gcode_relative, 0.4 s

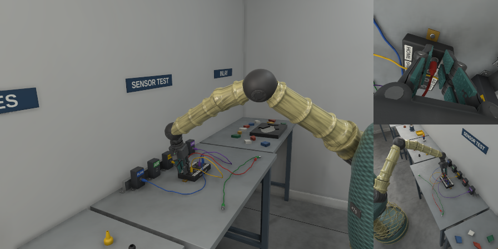R 813 -440 62, -13 -31 -94, 90 -43 1, 22. Base. Camera 666 799 590, 9 -97 -23, -100 -9 -4

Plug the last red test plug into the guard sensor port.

G91 G1 X4.0 Y9.2 Z31.5
